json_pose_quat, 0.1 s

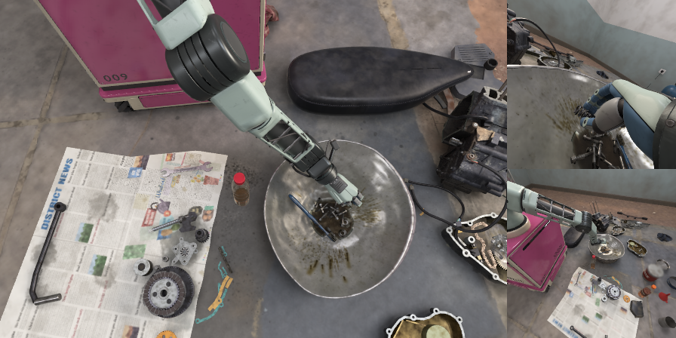R 785 470 127, 15 43 -89, 80 48 37, 13, tips 13 27 104, 20 52 105, 6 53 106, -9 36 47, -18 35 43. Camera 1017 154 1091, -34 4 -94, 11 99 0
{"arm": {"position": [0.785, 0.470, 0.127], "rotation": [0.034, -0.455, -0.858, -0.234], "gripper": 0.013, "thumb": [0.013, 0.027, 0.104], "index": [0.020, 0.052, 0.105], "middle": [0.006, 0.053, 0.106], "ring": [-0.009, 0.036, 0.047], "little": [-0.018, 0.035, 0.043]}}

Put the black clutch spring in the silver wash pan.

{"arm": {"position": [0.781, 0.481, 0.102], "rotation": [0.051, -0.452, -0.862, -0.223], "gripper": 0.000, "thumb": [0.014, 0.038, 0.101], "index": [0.019, 0.047, 0.103], "middle": [0.006, 0.047, 0.104], "ring": [-0.009, 0.035, 0.047]}}
